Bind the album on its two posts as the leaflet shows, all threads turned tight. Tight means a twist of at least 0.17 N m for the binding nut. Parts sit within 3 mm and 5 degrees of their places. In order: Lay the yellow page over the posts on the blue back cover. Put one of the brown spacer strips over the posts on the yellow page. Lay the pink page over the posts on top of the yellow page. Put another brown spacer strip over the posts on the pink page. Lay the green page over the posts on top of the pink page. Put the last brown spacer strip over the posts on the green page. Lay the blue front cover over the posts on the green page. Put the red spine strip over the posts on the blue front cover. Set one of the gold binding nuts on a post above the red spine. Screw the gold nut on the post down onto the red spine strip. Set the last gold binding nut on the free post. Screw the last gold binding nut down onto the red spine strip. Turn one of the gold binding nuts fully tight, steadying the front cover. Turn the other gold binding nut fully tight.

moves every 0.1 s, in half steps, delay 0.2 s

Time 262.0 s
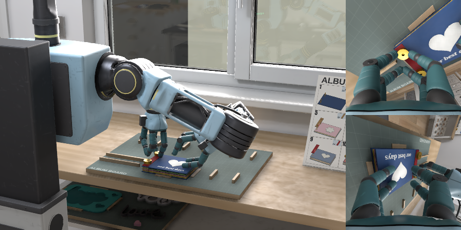C517 R506657659428564526439423522031t519477631i519524631m481523631r481477631e534608570 L483660676493600497539500408017t519516631i519483631m481494627r481504627e411601691

hold
Lt499488495i500519492m500511494r500489494
L500498500500492500500t499500500i500499500m500500499r500500499
Rt499494501r500480502 L502498496500458500500t500502500i500498500m500498500r500502500
L506498490500418500500t500504500i500496500m500496500r500504500
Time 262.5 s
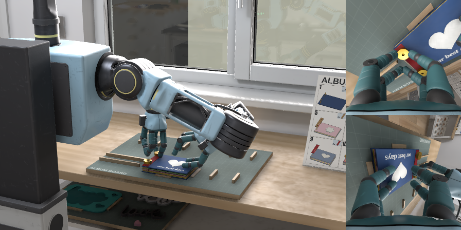C517 R506657659428564526439423522031t519477631i519524631m481523631r481477631e534608570 L483660676493600497538500407018t519517631i519483631m481494627r481505627e411601691

L510500487500388500500t500506500i500494500m500491502r500511502
L514500486500372500500t500507500m500489503r500513503
L515500489501368498500t500503500i500497500m500489503r500513503e499522491
Rt500493501 L518500492501366498500m500491502r500509502e498524488
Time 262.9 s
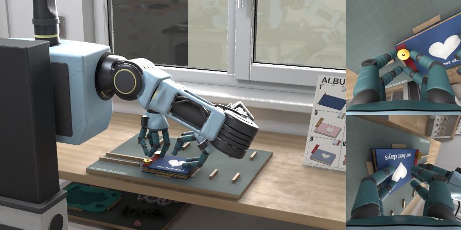C517 R506657659428564526439423522031t519477631i519524631m481523631r481477631e534608570 L484660675495600494573500432028t519522631i519478631m481488628r481511628e411602691

L517500496501366498500
L518500499500374500500m500496501r500503501
L513500501500408500500
L506500500500448500500
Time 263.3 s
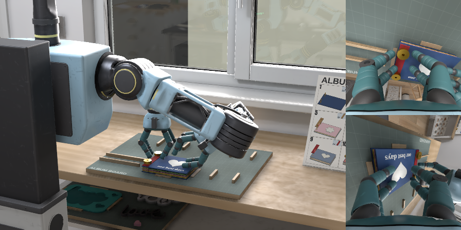C517 R506657659428564526439423522031t519476631i519524631m481523631r481477631e533608570 L487660674500600493600500500032t519524631i519476632m481478631r481522631e411606689

Lr500501500
hold
hold
hold
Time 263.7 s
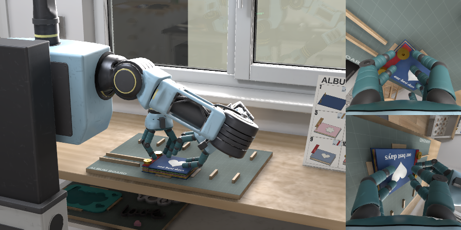C517 R506657659428564526439423522031t519476631i519524631m481523631r481477631e533608570 L488660674502600493595500531032t519524631i519476631m481477631r481523631e411606689

Lt500489500i500506500m500505500r500495500
L497498501498502499500r500491500
Lt500495500i500506500m500505500r500495500
L497500501498508499500t500501500i500506500m500505500r500495500
L492500499500542500500t500502499i500501499m500505500r500496500
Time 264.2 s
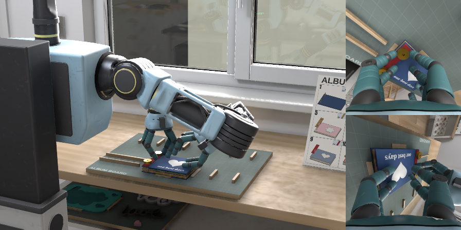C517 R506657659428564526439423522031t519476631i519524631m481523631r481477631e533608570 L488660674503600493595500531022t519518632i519480632m481481631r481517631e411606689

L486500498500580500500t500493498i500508497m500506498r500493498
L483500499500612500500t500482493i500523490m500520491r500480491
Rr500480502 L480498501500628500500t500474488i500535481m500531482r500469481
Rt499494500 L481498505500632500500t500473486i500537478m500530480r500470480
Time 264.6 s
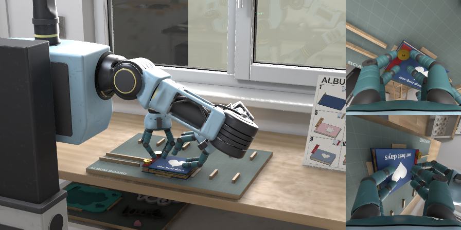C517 R506657659428564526439423522031t519476631i519524631m481523631r481477631e533608570 L487660674500600492600500497019t519518631i519483631m481489629r481510629e411605690

L481498509500634500500i500537477m500524483r500476483
L481498514500634500500t499479491i500531484m500517490r500483490e501486507
Rt500494501 L485498515500628500500i500531483m500518489r500482489
L488498513500594500500t498477489i500535480m500521487r500479486
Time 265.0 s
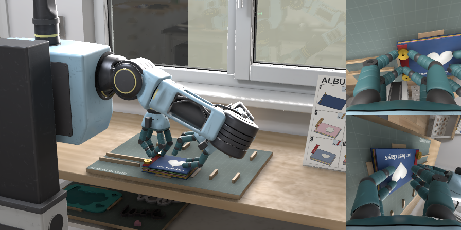C517 R506657659428564527439423522031t518476630i519524631m481523631r481477631e533608570 L484660675495600494572500430017t520516630i519483631m481495627r481505627e411602691

Lt498474487i500537477m500524484r500476484
hold
Rt500494502 Lm500523484
Li500536478r500477484
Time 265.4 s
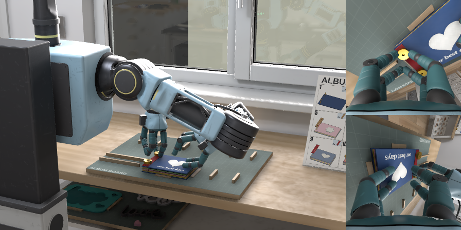C517 R506657659428564526440423522031t518476630i519524631m481523631r481477631e534608570 L483660676493600497538500408017t519516630i519483631m481495627r481505627e411601691

Rr500479502
Rt501494502 Lt500487495i500520491m500512493r500488493
Lt501500500i500501500m500500501r500500501
L499500497500480500500t500502500i500498500m500498500r500502500
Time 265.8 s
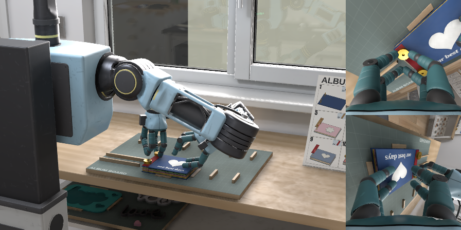C517 R506657659428564526439423522031t518476631i519524631m481523631r481477631e534608570 L483660676493600497538500407017t519517630i519483631m481494627r481505627e411601691

Rt501494501 L503500493500444500500t500504500i500496500m500496500r500504500
L506500490500412500500t499506500i500493500m500490501r500510501
L510500487500392500500t499507500m500488502r500513502
Rt500495501 L512500487500384500500t499503500i500497500m500488503r500513503
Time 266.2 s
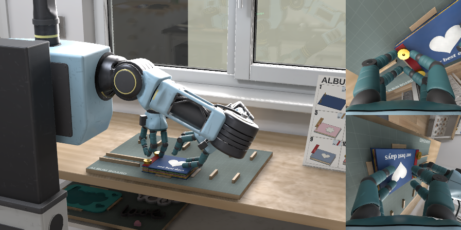C517 R506657659428564526439423521031t519476631i519524631m481523631r481476631e534608570 L483660676493600495558500418025t519521631i519480631m481490628r481509627e411601691

L513500490500382500500
L511500494500402500500m500495502r500506502e499518491
L508498497500438500500m500497501
L503500497500470500500
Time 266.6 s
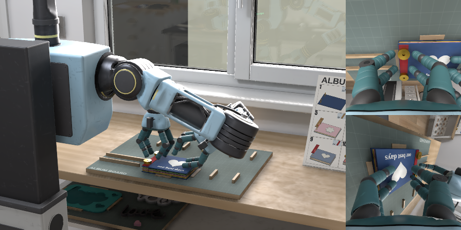C517 R506657659428564526439423522031t519476631i519524631m481523631r481476631e534608570 L485660674497600492595500469032t518524631i519476631m481479630r481521630e411604690

hold
Lm500499500
hold
Lt500495500i500506500m500505500r500495500
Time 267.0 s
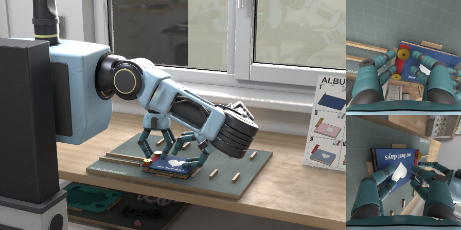C517 R506657659428564526439423522031t519476631i519524631m481523631r481476631e534608570 L486660674498600492598500481032t518524631i519476631m481477631r481523631e411605690

L500500500t500489500i500510500m500505500
L500500500501502498500i500505500r500495500
Lt500495500i500505500m500505500r500495500
L498500499500508500500t500502499i500501499m500505500r500495500
Rt500495500 L493500501500534500500t500502499
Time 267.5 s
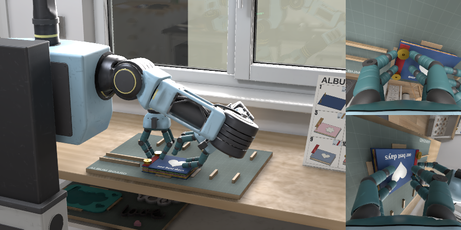C517 R506657659428564526439423521031t519476631i519524631m481523631r481476631e534608570 L486660674499600492598500481020t518517632i519481632m481482631r481518631e411605690

L490500504500566500500t500489496i500516494m500512495r500487495
L486500507500592500500t500478492i500530486m500524487r500475487
L486498507500598500500t500472486i500539476m500533478r500467477
L491498507500574500500t500474487m500525483r500475483
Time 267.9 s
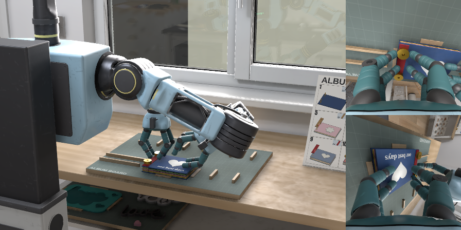C517 R506657659428564526439423521031t519476631i519524631m481523631r481477631e534608570 L485660674497600493592500461019t518517630i519482631m481490629r481510629e411603690

L494498504500542500500i500538477m500523485r500477484
Lr500478485
Rt500496501
hold
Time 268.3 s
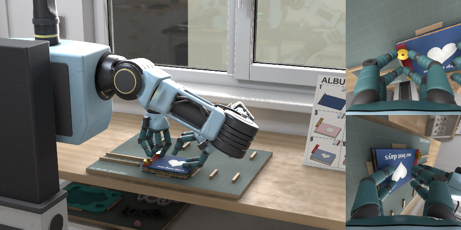C517 R506657659428564527439423521031t519476631i519524631m481523631r481477631e534608570 L484660675495600494571500429018t520516630i519482631m481495627r481505627e411602691

hold
Rt500496502 Lt499487495i500521491m500512493r500488493
L500500500500496500500t500499500i500499500m500499500r500499500
L503500497500468500500t500502500i500498500m500498500r500502500
L507500494500436500500t500504500i500496500m500496500r500504500
L509500493500408500500t500507500i500495500m500491502r500511502
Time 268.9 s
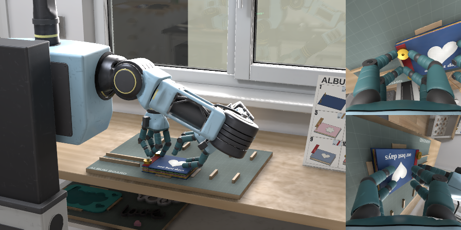C517 R506657659428564526439423521031t519477631i519524631m481523631r481477631e534608570 L484660675495600494571500430020t520517631i519481631m481493627r481506627e412602691

L511500494500402500500t499507500i500495500m500488503r500513503
L509500495500426500500t499503500i500498500m500488503r500512503e499516493
Lm500491502r500509502
hold
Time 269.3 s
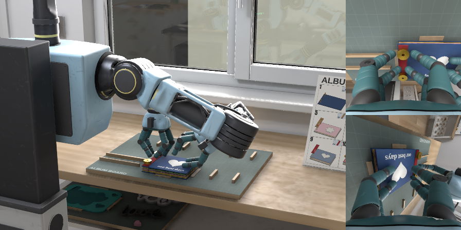C517 R506657659428564526439423521031t519477632i519524631m481523631r481477631e534608570 L486660674498600492595500470032t519524631i519476631m481484629r481516629e411604690

Rt500495500 Lm500497501r500504501
Lm500498501
hold
Lt500490500i500511499m500509500r500491500
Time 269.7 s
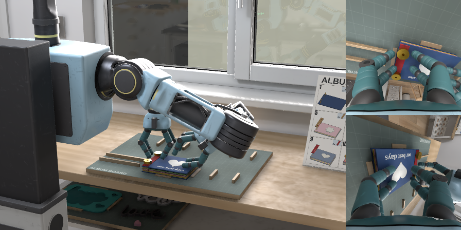C517 R506657659428564526439423521031t519476631i519524631m481523631r481477631e534608570 L486660674499600492598500481032t519523631i519476631m481477631r481523631e411605690

Lt500494499i500511497m500510498r500490498
Lt500497500i500505500m500504500r500496500
Lt500501500i500499500m500504500r500496500
L496498500500518500500t500492498i500512496m500510497r500491497
L492498503500550500500t500482493i500527488m500524489r500476489
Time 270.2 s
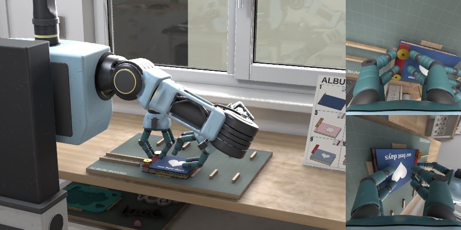C517 R506657659428564527439423522031t519476631i519524631m481523631r481477631e534608570 L486660674498600492598500481022t519519631i519481631m481484630r481516630e411605690

L487498505500580500500t500474487i500538477m500533478r500467478
L486498507500600500500i500537478m500526482r500474482
L488498508501588498500t500475488i500537478m500524484r500475484
L491498505500558500500r500476484
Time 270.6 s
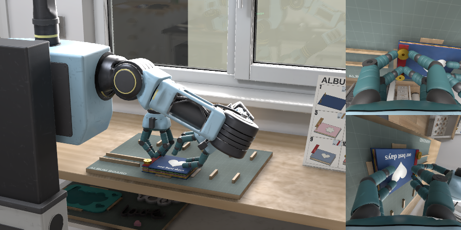C517 R506657659428564527439423522031t519476631i519524631m481523631r481477631e534608570 L485660674496600493589500454017t519516630i519483630m481495626r481505626e411603690

Rt500496501 Lt499476488
hold
hold
hold
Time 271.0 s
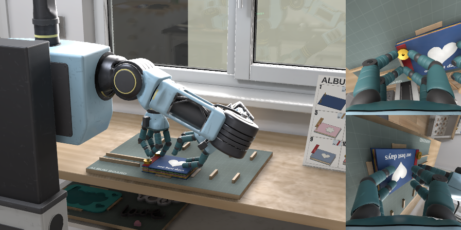C517 R506657659428564527439423522031t519476631i519524631m481523631r481477631e534608570 L484660675494600495570500429017t520516630i519483631m481495627r481505627e411602691

hold
hold
L497500501
hold
Li501537477
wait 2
R496490498t500482501i500512500m500512500r500465498 Lt499487495i501521491m500513493r500487493
R499470497t500473500i500517500m500518500r500456495 L497496501t500499500i500500501m500499500r500499500
R511448494t500471499m500516500r500455493 L497478503t500502500i500498500m500498500r500502500
R531438489t499476497r500461492 L494460504499502497500t500504500i500496500m500496500r500504500
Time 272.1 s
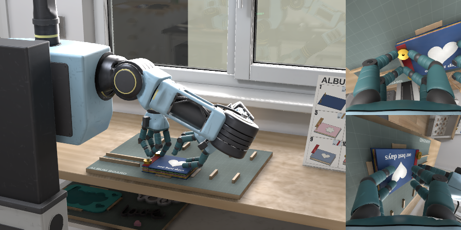C517 R506655659428564526440423521048t519467632i519531631m481531631r481467632e534607570 L484660675494600494570500429019t520517630i519482631m481494627r481505627e411602691

R551440482r500471492 L481444516496500483500t499510500i500489500m500486502r500515502
R568446476t500502500i500498500m500497500r500505501 L462440530490500468500t499523501i500478500m500472504r500529504
R578454474t501513501i500491499m500491499r500528505 L442450547484498450500t499520501m500471504r500529504
R582460473t501509502i500501500m500501500r500517506 L426466558480498442500t499513500m500478502r500522502e330542562
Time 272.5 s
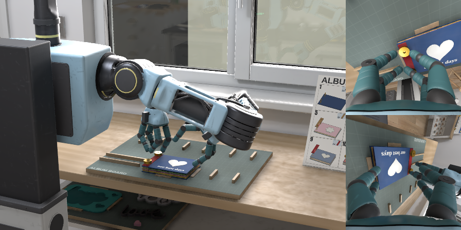C517 R512647657428564526440423522079t518444629i519540631m481540631r481431625e536600568 L483654676499600494570496428032t520524631i519476631m481487628r481513628e406600696

R585462472t500507501r500517503 L422478563479498435500m500488500r500512500
R585464472t500504500 L420484564477498434500m500494500r500506500
R582466473t500504500r500505500 L420486564478498433500
R573468476t500501500i500501500m500501500r500500499 L420488564478498433500m500498500r500502500
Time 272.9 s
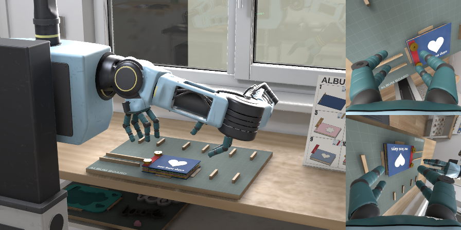C517 R526640653428564526440423522067t519455631i519539631m481539631r481453631e537596568 L473648685530594483564467431065t519541631i519460631m481462631r481538631e377607705

R549478481t500501500i500501500m500501500r500502500 L421490567478498433500
L426490565478498437500
L445494549485496453500
L469496528
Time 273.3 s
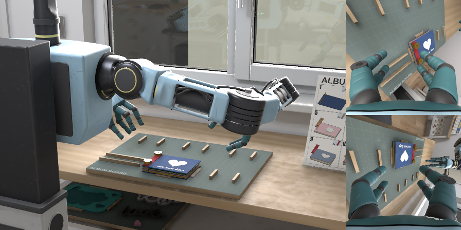C517 R537636650428564526440423522066t519458631i519540631m481540631r481457631e538593569 L461645695562574473547437438065t519541631i519459631m481459631r481541631e349612700

R499498497
L497500503
hold
hold
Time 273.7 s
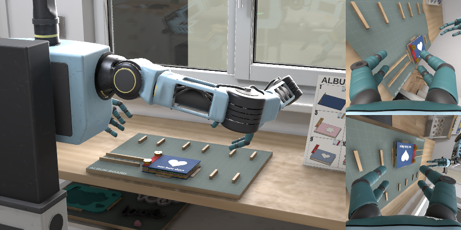C517 R537636650428564526440423522066t519458631i519541631m481541631r481459631e538593570 L457644700573561470537428442066t519541631i519459631m481459631r481541631e342613697

hold
hold
R494498498 L496500498
hold
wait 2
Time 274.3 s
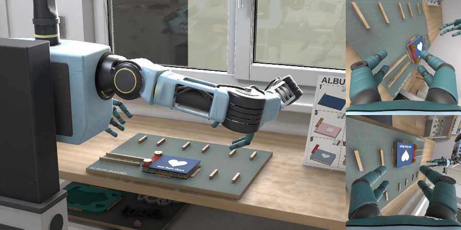C517 R537636650428564526440423522066t519458631i519541631m481541631r481459631e538593569 L456645700573561470537428442066t519541631i519459631m481459631r481541631e342613696

hold
hold
hold
hold
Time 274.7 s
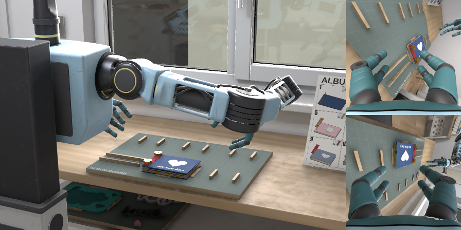C517 R537635650428564526440423522066t519458631i519541631m481541631r481459631e538593569 L456645700573561470537428442066t519541631i519459631m481459631r481541631e342613696

hold
hold
hold
hold
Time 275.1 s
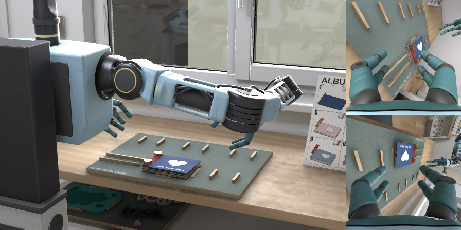C517 R537636650428564526440423522066t519458631i519541631m481541631r481459631e538593569 L456645700573561470537428442066t519541631i519459631m481459631r481541631e342613696

done
